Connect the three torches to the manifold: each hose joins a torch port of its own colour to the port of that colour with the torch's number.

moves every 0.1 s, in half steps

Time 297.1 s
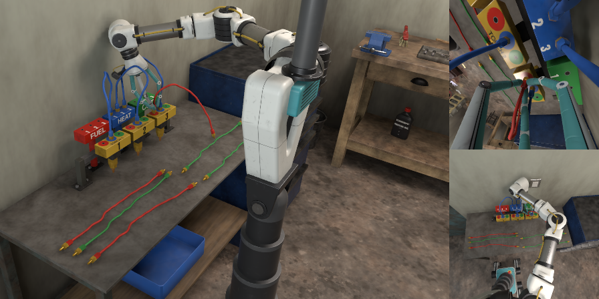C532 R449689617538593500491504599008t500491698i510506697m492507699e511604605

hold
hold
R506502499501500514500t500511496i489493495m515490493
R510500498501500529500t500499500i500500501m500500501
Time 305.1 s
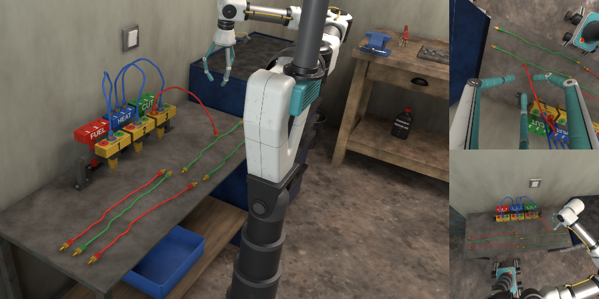C532 R510667640499600503446502416048t500469700i526515700m473515699e599600612

R538548540492364483500
R531560534490364484500
R516584525488366484500
R501606514487370487500
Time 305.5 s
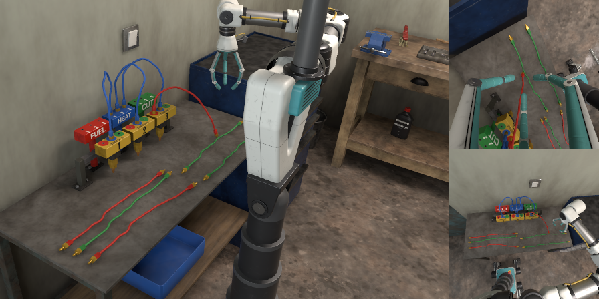C532 R515677646507600500516499401048t500469700i526515700m473515699e596602613

R484626500487386489500
R473638488488410493500e441516520
R466632479493442496500e439512518
R464618476e442508516
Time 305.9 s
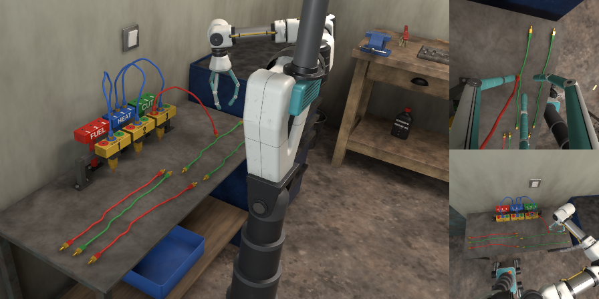C532 R512698645513599498564490424048t500469700i526515700m473515699e587605616

R468596477
R475574481
R484546485
hold
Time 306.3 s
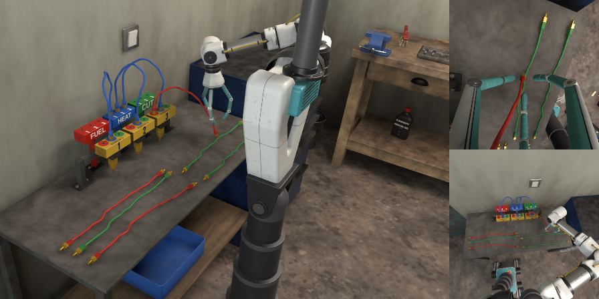C532 R508711643514599498568489427048t500470700i526515700m473515699e581607617

R497506495
hold
hold
R501496498495482497500
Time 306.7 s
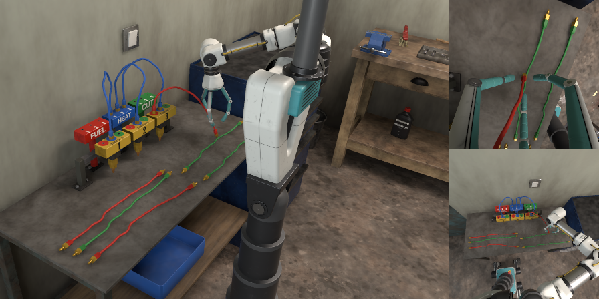C532 R507713642513599498568490427048t500470700i526515700m473515699e580607617

R502498500491464496500
R502498500486444493500
R502500500484434491500
R504500499484436491500
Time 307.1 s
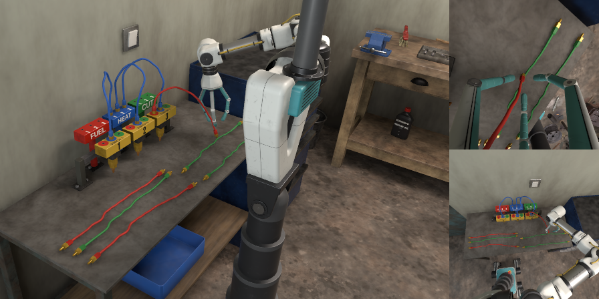C532 R508713643518598495585482451048t500470700i526515700m473515699e577607618

R504500499486446493500
R501498498491464496500
hold
hold
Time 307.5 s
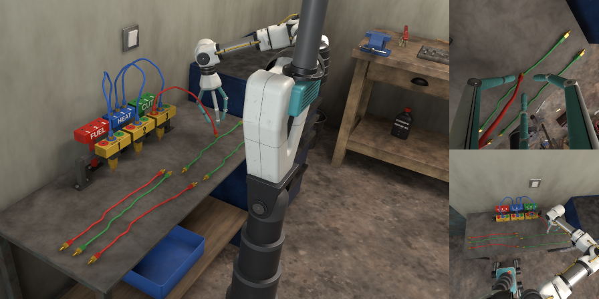C532 R508713643521598494593478469048t500470700i526515700m473515699e574608618

hold
hold
hold
R501518496
R500538492
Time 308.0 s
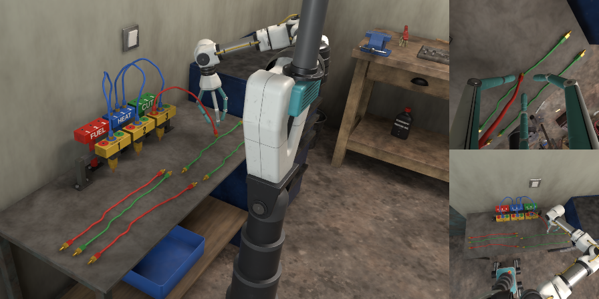C532 R508714642521598494593478470048t500470700i526515700m473515699e574608618

R502554489
R500556490502502500500e480514501
R500546492
R501534494
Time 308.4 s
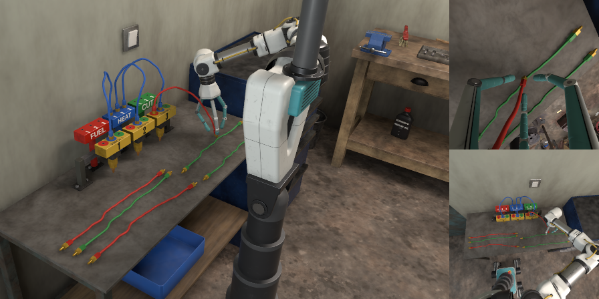C532 R508723641522597494592478469048t500469700i526515700m473515699e571610618

hold
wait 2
R501498496
hold
hold
